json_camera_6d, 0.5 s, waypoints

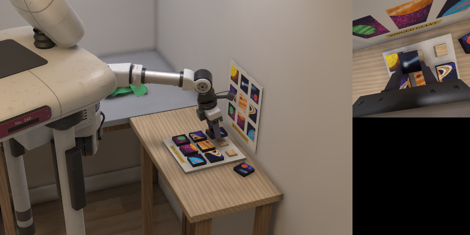R 140 50 2006, 22 78 58, 35 49 -80, 47. Camera 1126, 2 -86 -51
{"arm": {"position": [0.140, 0.050, 2.006], "rotation": [0.910, -0.382, 0.163, 0.351, 0.494, -0.795], "gripper": 0.047}}

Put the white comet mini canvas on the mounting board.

{"arm": {"position": [0.156, 0.066, 1.992], "rotation": [0.894, -0.407, 0.189, 0.387, 0.486, -0.784], "gripper": 0.045}}
